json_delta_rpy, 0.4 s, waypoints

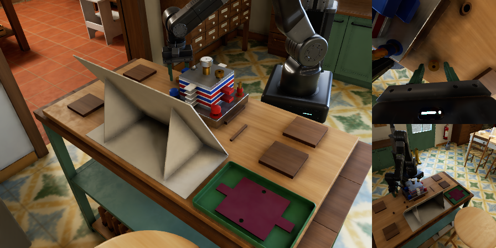R 283 -434 47, 0 0 -100, 47 -88 0, 50. Base. Camera 1228 34 645, -71 -34 -62, -39 92 -6

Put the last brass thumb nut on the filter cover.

{"arm": {"position": {"x": 0.3, "y": 0.6, "z": -6.6}, "rotation": {"roll": -0.1, "pitch": 0.0, "yaw": 0.0}}, "base": {"forward": -0.1, "left": -0.1, "turn_left": 0.0}}
